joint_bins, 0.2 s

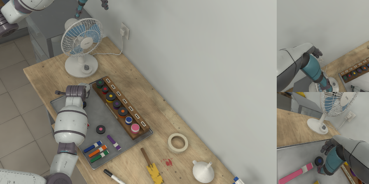R joints 54 27 -57 95 43 -64 15, 703 20 51, 0 0 -100, 78 63 0, 55, tips 21 20 153, 34 95 155, 9 96 155. L joints 91 15 -35 79 37 -110 32, 817 92 581, 0 0 -100, -100 0 0, 119, tips 21 14 152, 30 -130 154, 6 -130 154. Torso joints 561. Base. Camera 283 -814 1371, 44 43 -79, 79 -60 12

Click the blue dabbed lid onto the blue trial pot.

125 127 127 124 126 133 126 100 128 130 128 128 126 128 128 126 128 128 128 128 128 128 128 128 255 128 128 128 128 128 128 128 128 128 128 128 128 128
